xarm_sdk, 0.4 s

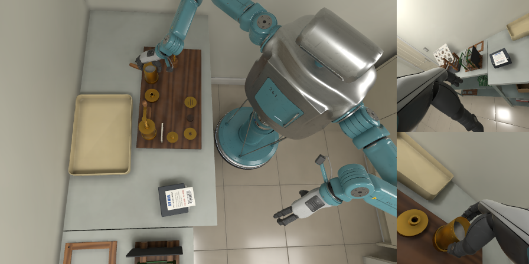R 421 -508 103, 0 -2 -100, 66 -75 1, 64, tips 15 7 124, 21 86 126, 4 86 126. L 441 279 337, 0 0 -100, -100 0 0, 96, tips 15 12 123, 21 -106 124, 4 -106 125. Base. Camera 725 49 1142, -25 -17 -95, -76 65 9
right.set_servo_cartesian([421.3, -508.3, 102.6, 179.5, 0.8, 41.6])
right.set_gripper_position(569)
right.move_thumb(15.0, 6.9, 124.4)
right.move_index(21.2, 86.0, 125.7)
right.move_middle(4.3, 86.3, 125.6)
left.set_servo_cartesian([440.9, 279.0, 337.4, 180.0, -0.1, -89.9])
left.set_gripper_position(850)
left.move_thumb(15.2, 12.0, 123.1)
left.move_index(21.2, -105.7, 124.2)
left.move_middle(4.1, -106.2, 125.3)
base.move(0.0, 0.0, 0.0)

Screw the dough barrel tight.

right.set_servo_cartesian([420.3, -508.3, 102.8, 179.8, -0.3, 82.9])
right.set_gripper_position(563)
right.move_thumb(15.4, 6.5, 124.4)
right.move_index(21.2, 85.7, 125.7)
right.move_middle(4.4, 86.2, 125.6)
left.set_servo_cartesian([441.1, 279.0, 337.3, 180.0, 0.0, -89.9])
